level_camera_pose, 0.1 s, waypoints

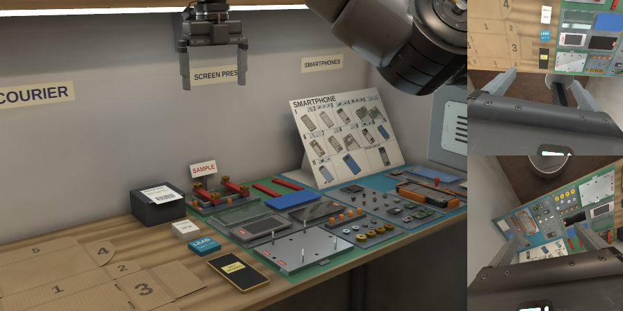R 449 102 1123, 0 100 0, -91 0 -40, 110. L -42 132 957, 0 100 0, 91 0 40, 110. Base. Camera 1391, -1 29 96, 100 3 0
R612525531500600500409500460110 L489533489500600500591500540110 B500500500

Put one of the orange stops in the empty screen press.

L489533489500600500591500541110 B504500547
